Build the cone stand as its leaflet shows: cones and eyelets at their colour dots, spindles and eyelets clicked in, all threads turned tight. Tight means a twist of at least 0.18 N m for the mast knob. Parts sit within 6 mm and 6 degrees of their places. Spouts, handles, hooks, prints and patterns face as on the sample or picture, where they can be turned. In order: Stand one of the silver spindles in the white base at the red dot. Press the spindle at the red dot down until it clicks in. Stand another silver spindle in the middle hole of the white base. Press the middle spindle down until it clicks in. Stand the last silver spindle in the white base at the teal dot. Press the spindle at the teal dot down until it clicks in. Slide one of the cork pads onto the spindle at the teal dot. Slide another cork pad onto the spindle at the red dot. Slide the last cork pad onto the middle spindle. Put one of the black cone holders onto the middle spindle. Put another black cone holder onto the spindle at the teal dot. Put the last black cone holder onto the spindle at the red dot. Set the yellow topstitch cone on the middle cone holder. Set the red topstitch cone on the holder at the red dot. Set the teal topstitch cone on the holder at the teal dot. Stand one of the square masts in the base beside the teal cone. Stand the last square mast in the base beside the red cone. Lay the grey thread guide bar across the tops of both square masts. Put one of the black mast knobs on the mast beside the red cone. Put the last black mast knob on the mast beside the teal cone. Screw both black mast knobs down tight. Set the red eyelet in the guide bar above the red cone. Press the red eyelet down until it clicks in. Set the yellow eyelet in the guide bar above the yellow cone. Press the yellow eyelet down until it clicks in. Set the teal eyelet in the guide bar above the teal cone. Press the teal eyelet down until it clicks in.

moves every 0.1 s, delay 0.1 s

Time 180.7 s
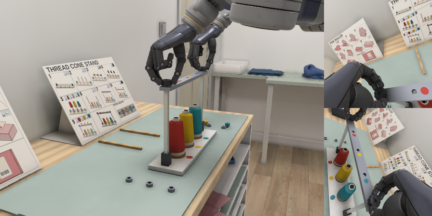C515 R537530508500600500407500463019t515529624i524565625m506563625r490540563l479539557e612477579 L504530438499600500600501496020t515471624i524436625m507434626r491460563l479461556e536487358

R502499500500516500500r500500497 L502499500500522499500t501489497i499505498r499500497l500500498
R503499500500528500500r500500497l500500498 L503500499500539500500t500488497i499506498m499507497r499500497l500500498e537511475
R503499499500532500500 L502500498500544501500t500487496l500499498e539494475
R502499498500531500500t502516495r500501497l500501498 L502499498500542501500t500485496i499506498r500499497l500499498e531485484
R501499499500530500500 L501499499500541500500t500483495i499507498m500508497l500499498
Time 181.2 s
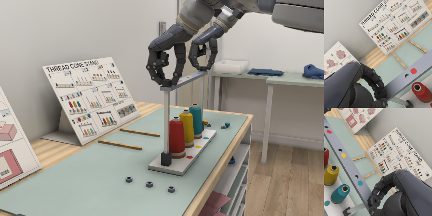C515 R537530509500600500400500497019t514529624i524564625m506563625r491540559l479539554e606471576 L504530438500600500587500451019t516471624i524437625m506435625r490460559l479460553e548488349

R500500500500531500500 L500499500500541500500e505516498
R500500500500532500500r499501499l500501499 L500499500501542500500r500499499l500499499
R502499499500534500500e468490474 L500499499500546501500
R502499499500536500500 L501499499500549501500
R501499499500537500500t503516495r500501499l500501499 L501499499500551500500r500498499e468511521
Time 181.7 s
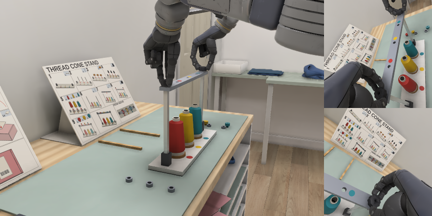C515 R537530508500600500420500560019t514529624i524564625m506563625r490542557l479541551e590465566 L504530437499600500516500401019t515470624i524437625m506435625r490459557l478458551e550495348

R501500500500537500500 L501499500499551500500
R502500500500537499500e478496472 L501499501499550501500e462496529
R502499500500537499500e483489472 L501499501500550501500
R502499499500536500500e487485473 L501499500500551501500e466481533
R501499499500536500500t502512497i498493498m500495498e490488477 L501500500499551501500t500489497i499505499m500506498e470461533
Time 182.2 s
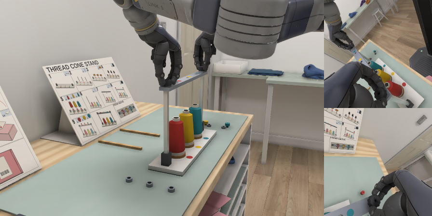C515 R537530508500600500478500598019t515529624i524564625m506562625r490542556l478542551e576463551 L504530437500600501428500431019t515470624i524437625m506435625r490457556l478458551e532497363

R501499500500537500500t500503500i500498500m500498500e492490478 L501500501499550501500t500497499i500502499m500502499e474449534
R501499500500533501500t500499500i500501500m500501500e494492482 L500499501499545500500t500501500i500499500m500499500e481452534
R501499501500519501500t500498500i500502500m500502500 L501499501500526500500t500502500i500497500m500497500
R501500501499501500500t501497500i500503500m500503500 L502499501500504500500t500503500i500496500m500496500e498491506
R502500501499477500500i500503500m500503500 L502500500500480501500e508497488
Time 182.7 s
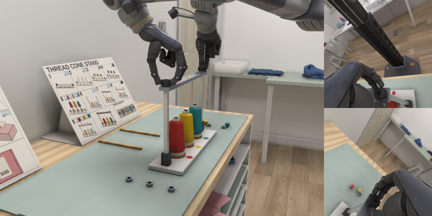C515 R537530508500600500529500596024t514526624i524566625m506565625r490542556l478542551e571458541 L503530437500600500400500494024t516473624i524435625m506433625r490457556l478458551e521476379

R502499501500457500500t500499500e512497519 L502499499500462501500t499502500i500497500r500501501l500501501
R502499500500449500500m500503500r500499502l500499502e515504528 L503499499501455500500r500502504l501502502
R502500501500448500500i500501500r500499504l500499503e519508534 L503499501501454500500i500498500r500501504l501502503e526507466
R502500502500449500500t500499500m500502500l501498506e525512539 L502499502501454500500t500501500r500501503l501501505
R502500502500449500500r500499506l500500504e531516542 L501499502501454500500r500500502
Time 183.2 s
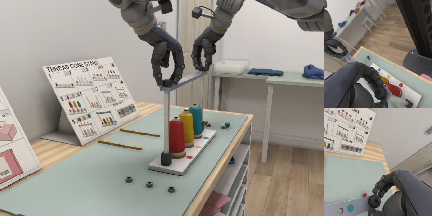C515 R537530508500600500449500586029t515525624i524569625m506569625r490541559l478541553e579459552 L504530437499600500430500429029t515475624i524431625m506431625r490458560l479460554e530476365

R501500501500448500500l500500502e537524545 L501499501500454500500r500500502l500500503
R501499501500449500500r500499505l500500502 L502499500500454500500r500500502
R502499501499452501500r500500502 L503499500501457500500r500500502l500500502e532489482
R502500501499454500500r500500502 L502499501501460500500r500500502e526495486
R501500501500457500500l500500501 L501499501501462500500r500500502e520500490
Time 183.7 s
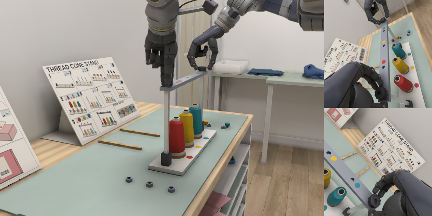C515 R537530508500600500400500508030t515524624i524569625m506570625r490540565l478540558e600469573 L504530437500600500507500400030t515476624i524431625m506431625r490459563l478461558e548471351

R499500501499460500500 L501500501501464500500r500500502l500500501e514502493
R499500501499462500500 L501499501500465500500e508500496
R500500501500461500500l501500501 L501499501500465500500r500501501e501502499
R501500500500460500500e497526501 L501500500500465500500e495503501
R501500500500458500500l501499501 L501500500500463500500r500501501e484511505
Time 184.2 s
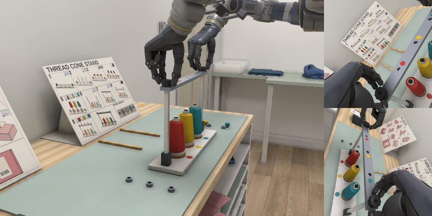C515 R537530509501600500422501437030t515524624i524569625m506570625r490540566l479540559e612480580 L504530437500600500568500427030t515476624i524431625m506431625r490459565l478461559e555471347

R500500500500455500500 L500499501500460500500e471520510
R500500499500453500500 L499499501501457500500e462511520
R500500499500450501500 L499500500500455500500
R501500500500448501500e460505477 L500500500500454500500e453491539
R502500500500448500500 L501499500500454500500e453503544
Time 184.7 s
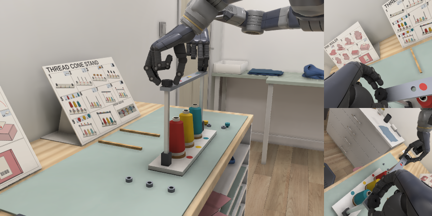C515 R536530508500600500500500400030t515524624i524569625m506570625r490540566l479539560e599492575 L504530438500600501600500496030t515476624i524431625m506431625r490460566l478461559e540475355

R501499499500454500500 L501499500499458500500
R501499499501466500500 L501499499499468499500
R502499500501479501500t500505500i499495500m500495500 L502499499499480499500t500495500i500504500m500504500
R502499500501490501500 L503499500499490500500
Ri500495500m500495500 L502500501499496500500i500504500m500504500
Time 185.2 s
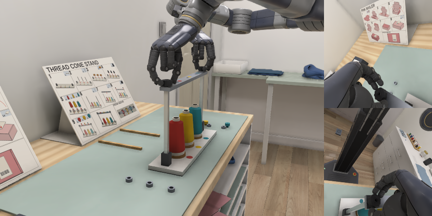C515 R536530508500600500560500420025t515526624i524567626m506567625r490540566l479539560e583491564 L503530438499600501585500553026t515474624i524433625m506433625r490460566l478461559e524476373

Rt500499500i500499500m500495500 L501500500t500501500i500504500m500499500
R501500501500500500500m500494500 Li500504500m500499500
Rt500503499i500498499m500499499 Lt500497500i499500500m500501500
Rt501511498i499495499m500498499r500500498l500500499 Lt501489498i499501500m500505499r500500498l501500499
R502500500500504500500t501513497i499495499m500498498r500500497l500500497e503497503 L502499500500503500500t501488497i499502499r500500497l501500497
